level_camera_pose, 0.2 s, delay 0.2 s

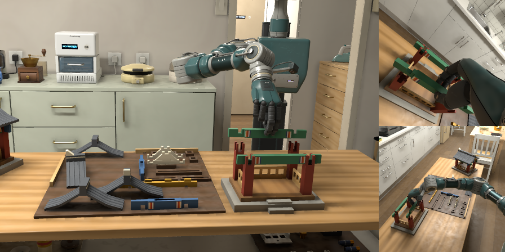R 231 300 1139, -4 100 -4, 13 -3 -99, 11, tips 15 34 124, 23 61 125, 6 60 126, -10 43 56, -22 42 51. Base. Camera 480, 1 25 97, 100 -3 0
R558575535496600496513497401011t500500500i500500500m500500500r500500500l500500500 B500500500

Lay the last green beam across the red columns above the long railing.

R558576535496600496514497401000t501515495i500493498m500492497
